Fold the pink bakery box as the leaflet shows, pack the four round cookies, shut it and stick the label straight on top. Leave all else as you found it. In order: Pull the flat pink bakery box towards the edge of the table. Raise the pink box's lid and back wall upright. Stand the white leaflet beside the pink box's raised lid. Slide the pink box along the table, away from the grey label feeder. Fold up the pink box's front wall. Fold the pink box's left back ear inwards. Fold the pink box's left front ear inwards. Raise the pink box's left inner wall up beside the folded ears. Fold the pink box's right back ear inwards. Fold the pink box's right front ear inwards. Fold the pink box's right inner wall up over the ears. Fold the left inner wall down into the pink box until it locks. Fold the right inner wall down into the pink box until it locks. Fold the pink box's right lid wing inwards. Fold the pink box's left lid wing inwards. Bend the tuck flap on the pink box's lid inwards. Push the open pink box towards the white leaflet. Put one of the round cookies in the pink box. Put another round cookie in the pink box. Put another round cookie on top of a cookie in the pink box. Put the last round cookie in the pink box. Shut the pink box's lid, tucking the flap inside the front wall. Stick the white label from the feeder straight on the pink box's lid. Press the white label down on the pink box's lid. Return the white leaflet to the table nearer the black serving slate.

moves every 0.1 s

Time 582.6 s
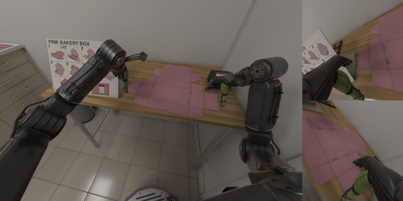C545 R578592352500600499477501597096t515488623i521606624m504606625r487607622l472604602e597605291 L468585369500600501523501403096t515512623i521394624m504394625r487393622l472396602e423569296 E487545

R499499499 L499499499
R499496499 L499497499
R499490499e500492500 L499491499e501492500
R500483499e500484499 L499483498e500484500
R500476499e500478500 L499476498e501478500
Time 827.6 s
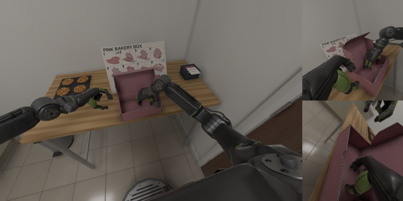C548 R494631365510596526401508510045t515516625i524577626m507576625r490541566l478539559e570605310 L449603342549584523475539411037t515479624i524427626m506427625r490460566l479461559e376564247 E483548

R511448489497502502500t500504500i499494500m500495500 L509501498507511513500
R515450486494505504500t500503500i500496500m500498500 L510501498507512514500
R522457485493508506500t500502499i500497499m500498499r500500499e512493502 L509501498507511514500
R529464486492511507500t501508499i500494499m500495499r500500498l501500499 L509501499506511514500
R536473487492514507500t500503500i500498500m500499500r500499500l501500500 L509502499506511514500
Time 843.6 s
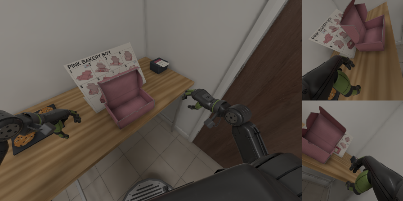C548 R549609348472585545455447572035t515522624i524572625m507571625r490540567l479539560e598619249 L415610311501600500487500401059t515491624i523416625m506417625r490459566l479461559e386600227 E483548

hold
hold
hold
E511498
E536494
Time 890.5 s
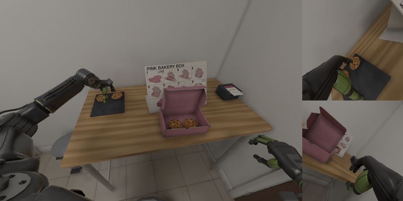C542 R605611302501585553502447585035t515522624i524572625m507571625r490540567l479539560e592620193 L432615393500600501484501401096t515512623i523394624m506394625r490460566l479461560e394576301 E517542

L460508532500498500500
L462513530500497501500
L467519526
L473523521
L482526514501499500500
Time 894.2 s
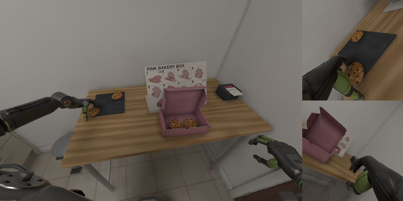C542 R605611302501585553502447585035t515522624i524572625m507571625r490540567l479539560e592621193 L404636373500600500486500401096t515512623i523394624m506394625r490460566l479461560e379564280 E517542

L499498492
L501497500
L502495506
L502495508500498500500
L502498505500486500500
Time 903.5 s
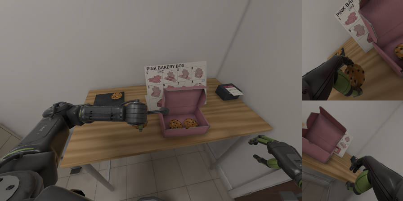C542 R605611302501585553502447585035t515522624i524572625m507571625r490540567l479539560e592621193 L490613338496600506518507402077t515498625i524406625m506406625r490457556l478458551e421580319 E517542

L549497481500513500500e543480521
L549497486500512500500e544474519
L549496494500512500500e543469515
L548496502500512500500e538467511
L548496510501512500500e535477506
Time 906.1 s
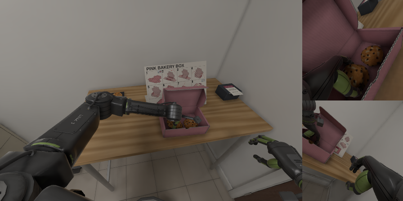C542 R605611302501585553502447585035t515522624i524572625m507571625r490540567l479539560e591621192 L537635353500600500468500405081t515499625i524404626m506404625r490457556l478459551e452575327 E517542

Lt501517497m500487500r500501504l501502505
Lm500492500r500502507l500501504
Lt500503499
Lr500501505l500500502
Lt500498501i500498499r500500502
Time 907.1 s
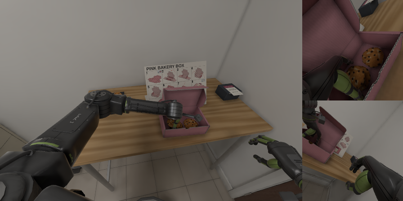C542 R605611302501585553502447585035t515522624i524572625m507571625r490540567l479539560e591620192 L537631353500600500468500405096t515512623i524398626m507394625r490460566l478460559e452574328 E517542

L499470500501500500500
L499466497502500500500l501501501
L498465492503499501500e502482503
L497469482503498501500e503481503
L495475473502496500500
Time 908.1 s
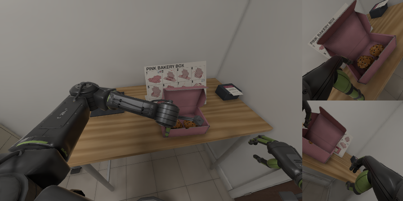C542 R605611302501585553502447585035t515522624i524572625m507571625r490540567l479539560e591621193 L520611334500600505482505402096t516512623i524398626m507394625r490460566l479461560e443566329 E517542

L451503496499493501500e461499494
L455503509499493501500e458497492
L459503521499493500500
L463501532499493500500
L465501538499493500500
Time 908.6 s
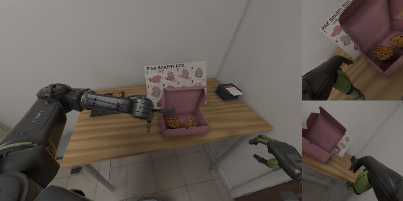C542 R605611302501585553502447585035t515522624i524572625m507571625r490540567l479539560e592620193 L498613344499600503495503400096t516512623i524398626m507394625r490460566l479461560e422564324 E517542

L465501541499493500500
L465500541500493500500e473495487
L465500541500493500500e479494489
L466500541500493499500e482494490
L466501540500492499500
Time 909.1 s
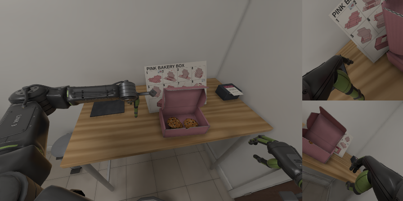C542 R605611302501585553502447585035t515522624i524572625m507571625r490540567l479539560e592621193 L479614367499600501509501400096t516512623i524398626m507394625r490460566l479461560e408562317 E517542

L466500540501492500500
L466501540501493500500
L466500540500493500500
L466500540500493500500
L466500540501493500500
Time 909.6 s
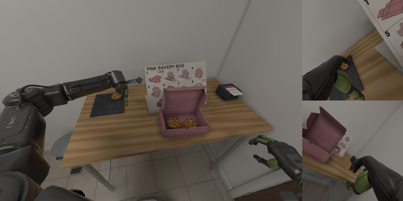C542 R605611302501585553502447585035t515522624i524572625m507571625r490540567l479539560e592620192 L460615389499600500522500402096t516512623i524398626m507394625r490460566l479461560e406562315 E517542

L466501540501493500500e507499505
L467503540501493500500e511497508
L468508539501493500500e515501510
L469514537500493500500e519508510
L474518532500494500500
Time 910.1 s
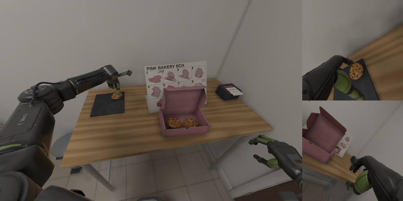C542 R605611302501585553502447585035t515522624i524572625m507571625r490540567l479539560e592621192 L442620410500600499535499406096t516512623i524398626m507394625r490460566l479461560e412563319 E517542

L479523525501495500500
L486526517501497500500
L493525509501498500500
L498515503
L500504500
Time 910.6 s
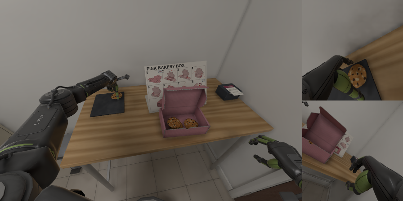C542 R605611302501585553502447585035t515522624i524572625m507571625r490540567l479539560e592620192 L436631417500600500539500408096t516512623i524398626m507394625r490460566l479461560e421569322 E517542

hold
hold
hold
L500504499
L500508500500501500500
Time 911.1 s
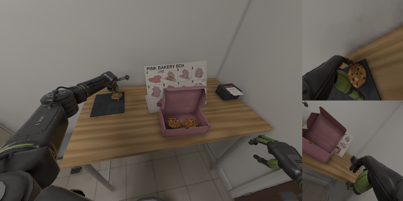C542 R605611302501585553502447585035t515522624i524572625m507571625r490540567l479539560e592620192 L436633417500600500539500408096t516512623i524398626m507394625r490460566l479461560e422570322 E517542

L500508500
L501506498
L502504492
L505501485
L508499478
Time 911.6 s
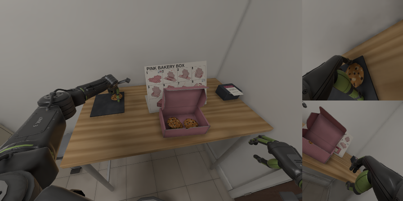C542 R605611302501585553502447585035t515522624i524572625m507571625r490540567l479539560e592620192 L438636414500600500538500408096t516512623i524398626m507393625r490460566l479461560e419571321 E517542

L509499474
L510499471e480494491
L512499469
L513499467499501500500
L513500466
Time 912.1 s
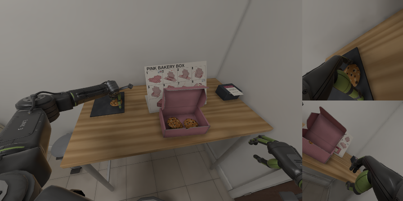C542 R605611302501585553502447585035t515522624i524572625m507571625r490540567l479539560e592620192 L444636398500600501537501407096t516512623i524398626m507393625r490460566l479461560e408569315 E517542

L513499467
L512499469
L511499471
L511499473
L509499478
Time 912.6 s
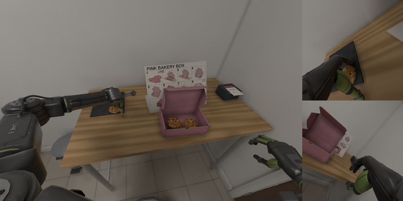C542 R605611302501585553502447585035t515522624i524572625m507571625r490540567l479539560e592620193 L451636382500600501537501407096t516512623i524398626m507393625r490460566l479461560e402569311 E517542

L507499483m500501500
hold
L499497500m500502500
L497496505m500501500
L497495507500503500500
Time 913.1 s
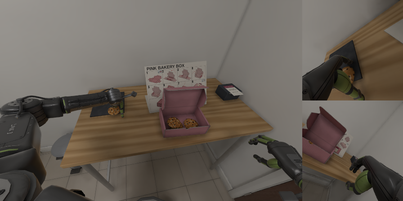C542 R605611302501585553502447585035t515522624i524572625m507571625r490540567l479539560e592620193 L451635381500600500537500407096t516512623i524398626m507394625r490460566l479461560e401569310 E517542

L498496505500518500500m500499500
L499498501500534500500e483490487
L499499498500542499500
L500498499500543499500
L500499499500538499500e492490494
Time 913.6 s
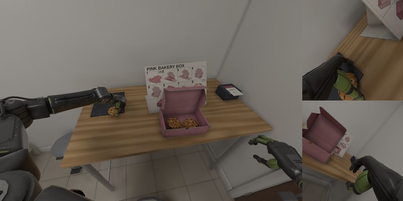C542 R605611302501585553502447585035t515522624i524572625m507571625r490540567l479539560e592620193 L451635382499600499472499404096t516512623i524398626m507394625r490460566l479461560e395565305 E517542

L500498500500533499500
L499497500501528499500
L500498500501516499500
hold
L501499499500501500500
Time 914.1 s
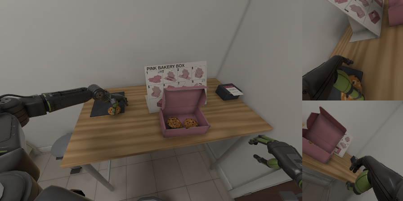C542 R605611302501585553502447585035t515522624i524572625m507571625r490540567l479539560e592620193 L451634382500600500443500418096t516512623i524398626m507394625r490460566l479461560e394563304 E517542

Lt499500500
hold
L500497499t499493501i500505500m500507500
L498492498500498500500t500488501i500509500m500512500
L496487499500496500500t500487501i500508499m500512500
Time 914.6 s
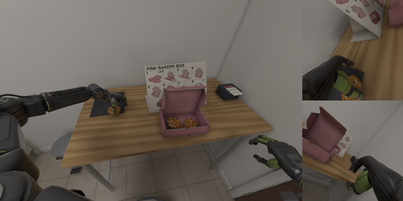C542 R605611302501585553502447585035t515522624i524572625m507571625r490540567l479539560e592620192 L450632382500600500445500417084t515504624i523406627m507402625r490460566l479461560e393563304 E517542

L492487499500493500500t500487500m500512500
L488491498500489500500t500488500i500507499m500512500
L485494498501486500500t500494500i500504500m500505500
L484496499500484500500t500496500i500505500m500505500
L482497499500483501500t500499500i501500500m500501500
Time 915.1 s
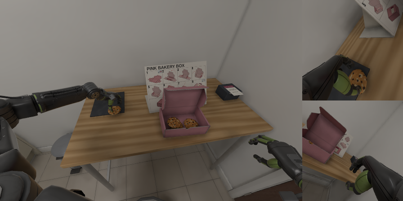C542 R605611302501585553502447585035t515522624i524572625m507571625r490540567l479539560e592620193 L443629382500600500467500406063t515491624i523413625m506414625r490460566l479461560e390561300 E517542

L482498498500483501500t500492500i500503500m500504500r500500499l500500499
L482497498500483500500t500499500i500501500m500501500r500500501l501500500
L483497498500483500500t500492500i499505500m500504500r500500499l500500499
L484499498500483500500t500503500i500502500m499500500r500500501l500500501
L484501499500485501500m500499500
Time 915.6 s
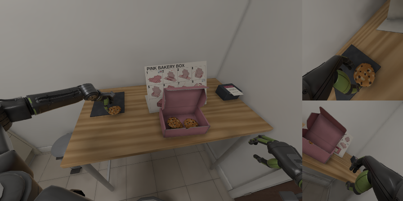C542 R605611302501585553502447585035t515522624i524572625m507571625r490540567l479539560e592620193 L433629381500600500498500400055t515487624i523417625m506417625r490460566l479461560e388561297 E517542

L487506499500488501500m500499500
L491508499500491500500
L496505499
L499501499500499500500
hold
hold
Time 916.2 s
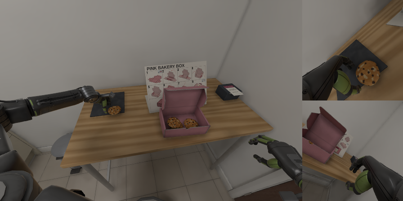C542 R605611302501585553502447585035t515522624i524572625m507571625r490540567l479539560e592620193 L430631381500600500509500400058t515490624i524417625m506417625r490460567l479461560e388562297 E517542

L499503500500502500500
L498508501500503500500
L498509500
L501507500500502500500
L508504501500506500500
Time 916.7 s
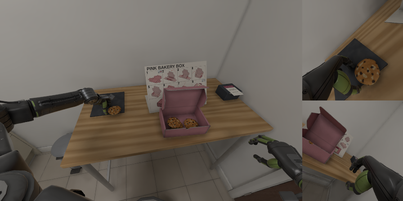C542 R605611302501585553502447585035t515522624i524572625m507571625r490540567l479539560e592620193 L429635382500600500505500400058t515490624i524417625m506417625r490460567l479461560e388563297 E517542

L516500504500511500500e506499508
L523499505500516500500e507498509
L527500506500518500500e510500512
L525500505500517500500m500499500
L520499503500514500500
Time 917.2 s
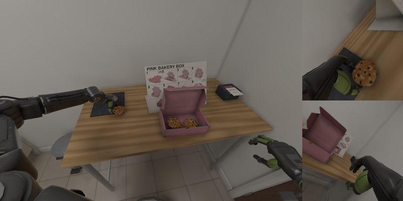C542 R605611302501585553502447585035t515522624i524572625m507571625r490540567l479539560e592621193 L440636385500600500478500402058t515490624i524417625m506417625r490460567l479461560e392563302 E517542

L511499501500508500500
L504499500
hold
Li500499500
Lt500506500i500493500m500493500
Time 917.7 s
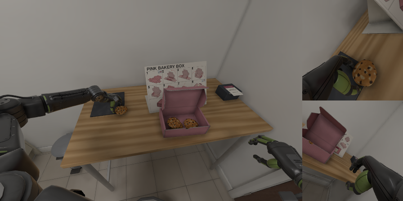C542 R605611302501585553502447585035t515522624i524572625m507571625r490540567l479539560e592621193 L443636385500600500471500404059t515490624i524417625m506416625r490460567l479461560e393563304 E517542

L502495499500503500500t500517500i500479499m501479500
L503491500500507499500t500518500i500476498m501475499
L504492500501508499500i500487499m500485499
L505496498501508500500i500499500m500498500
L507498497500508500500m499504501
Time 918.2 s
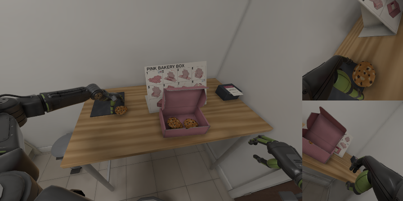C542 R605611302501585553502447585035t515522624i524572625m507571625r490540567l479539560e592621192 L445634385500600501459501409096t515509624i524396625m507395625r490460567l479461560e393563303 E517542

L508498497500508500500
L509499495500508500500i500501500m500502500
L509499494500508500500
L509501493500508500500
L509502492500508500500
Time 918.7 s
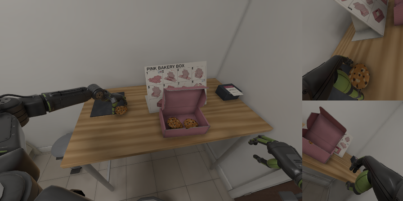C542 R605611302501585553502447585035t515522624i524572625m507571625r490540567l479539560e592621192 L450634383500600500446500416096t515509624i524398625m506398625r490460567l479461560e394563304 E517542

L506501494
hold
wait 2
L501502499t500488500i500511500m500511500
L501506499t500494501i500503501m500502500r500500499l500500499
L501507499t500496500i500504500m500503500
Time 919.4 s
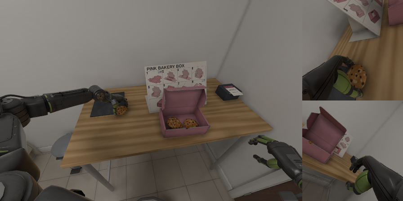C542 R605611302501585553502447585035t515522624i524572625m507571625r490540567l479539560e592621193 L451636382500600500444500417083t515502625i524404626m506404625r490460566l478461560e394564305 E517542

L500506499m500501500
L500503499t500495500i500504500m500504500
Lt500491501i500504500m500506500r500500497l501500497
hold
Lt500492501i500506501m500505500r500500497
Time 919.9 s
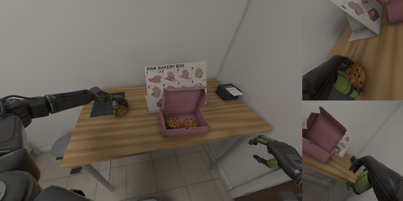C542 R605611302501585553502447585035t515522624i524572625m507571625r490540567l479539560e592621193 L451638382500600500444500417079t515499625i524404625m506406625r490460563l479461557e394565305 E517542

Li500507501r500500497l501499497
hold
L500497499r500500497
L500495499r500499497l500500498
L500489499
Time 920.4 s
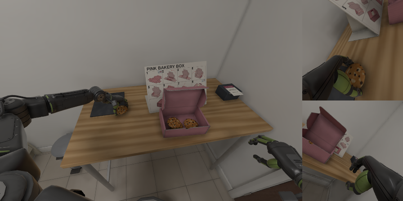C542 R605611302501585553502447585035t515522624i524572625m507571625r490540567l479539560e592621192 L451637382500600500444500417079t515500625i524405625m507407625r490460559l479460553e394564305 E517542

L500483499t501492500r500499498l500500498
L501476499
L501473499i499506501r500499498l500499499e496489497
L501480499
hold
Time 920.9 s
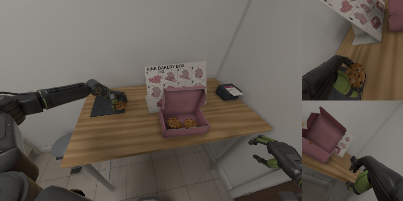C542 R605611302501585553502447585035t515522624i524572625m507571625r490540567l479539560e592621193 L451627382500600500444500417078t515499624i524405626m506407625r490459557l478459552e393560303 E517542

Lr499499499l500499499
hold
L502497497
L514486486500499500500
L527475474501498500500
L535473467501497500500
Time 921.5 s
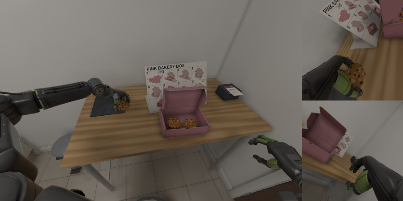C542 R605611302501585553502447585035t515522624i524572625m507571625r490540567l479539560e592621192 L459620375500600501445501416078t515499624i524405626m506407625r490458556l478458551e392559302 E517542

L537478466501497500500
L538485465501497500500
L539491464501497500500e509498510
L540495463501497500500e513500514
L539496463500497500500e517503517
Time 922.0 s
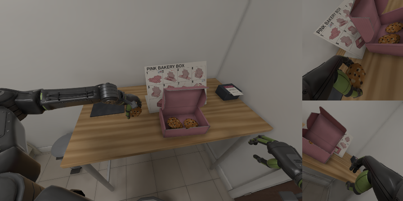C542 R605611302501585553502447585035t515522624i524572625m507571625r490540567l479539560e592620193 L480614356500600504451503413078t515499624i524405626m506407625r490458556l478458551e395558306 E517542

L540497463500497500500e522502521
L540497463501497500500
L540497463501497500500
L540497464500497500500
L541497470501497500500
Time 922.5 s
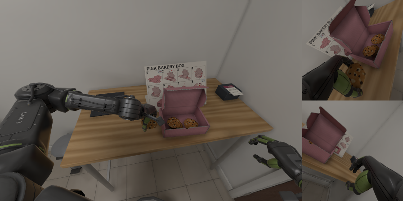C542 R605611302501585553502447585035t515522624i524572625m507571625r490540567l479539560e592621193 L502613337500600505456505410078t515499624i524405626m506407625r490458556l478458551e412560319 E517542

L543497479501498500500e553504523
L546496491501498500500e555499520
L548496502501497500500e556499515
L549497510501497500500e553501510
L550497515502497500500e552499506
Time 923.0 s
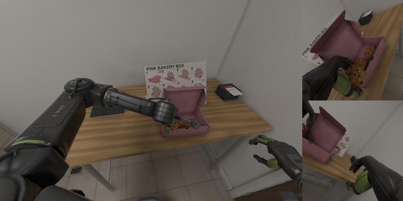C542 R605611302501585553502447585035t515522624i524572625m507571625r490540567l479539560e591620193 L528612337499600507461506408078t515499624i524405626m506407625r490458556l478458551e441561329 E517542

L548499519502497500500
L547500521502497499500
L545504524501497499500
L542507525501497499500
L535513524500498499500
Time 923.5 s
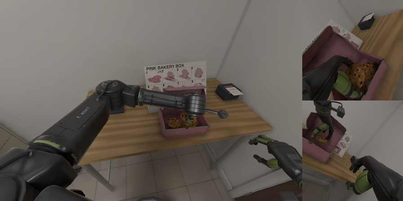C542 R605611302501585553502447585035t515522624i524572625m507571625r490540567l479539560e591621193 L553614349499600508466507406078t515499624i524405626m506407625r490458556l478458551e466563328 E517542

L526520522499499499500e527509492
L514527517497499499500e517513493
L505531513495499499500e509517494
L500531508495500499500e503516496
L498527505497500499500
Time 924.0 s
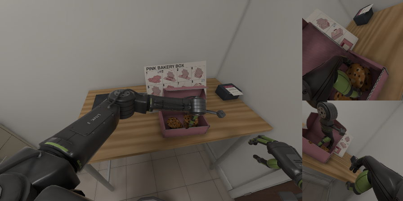C542 R605611302501585553502447585035t515522624i524572625m507571625r490540567l479539560e591620192 L560630356499600500467500405078t515499624i524405626m506407625r490458556l478458551e475570324 E517542

L498521502499500499500
L498514500
L498508499
Lt502492501i499505500r500499500
hold
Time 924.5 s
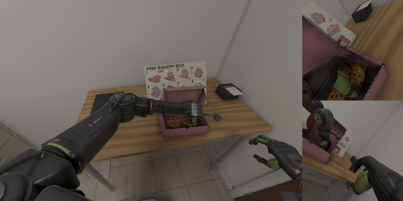C542 R605611302501585553502447585035t515522624i524572625m507571625r490540567l479539560e591620193 L560635356500600500467500405078t516500624i523406625m506407625r490457556l478458551e475574324 E517542

hold
Lt501494501i500504501m500502500
Lt500498500i500501500m500501500
Lt500501500i500499500m500499500
Lt500503500i500497500m500497500
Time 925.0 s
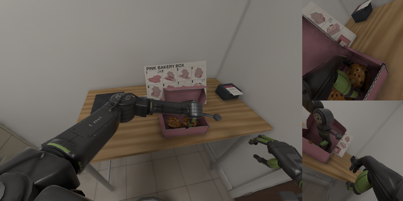C542 R605611302501585553502447585035t515522624i524572625m507571625r490540567l479539560e591620193 L559635356500600500467500405081t516501624i523404625m506406625r490457556l478458551e475574324 E517542

Lt500505500i500496500m500494500
Lt500512498i500491499m500487500r500502503l500501504
Lm500489500r500501503l500501503
Lt499506499r500502507l501502506
Lr500500504l500500503
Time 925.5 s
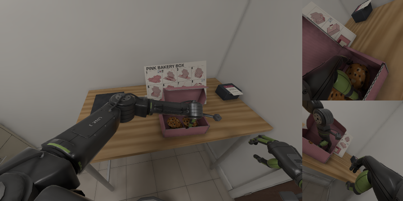C542 R605611302501585553502447585035t515522624i524572625m507571625r490540567l479539560e591620193 L559635356500600500467500405096t515513623i524395624m506393625r490459561l478460556e475574324 E517542

Lr500500503l500500503
Lr500500502l500500502
Lr500500502
Lr500500502
Lr500500502l501500501
L499497499
L499491499r500501501
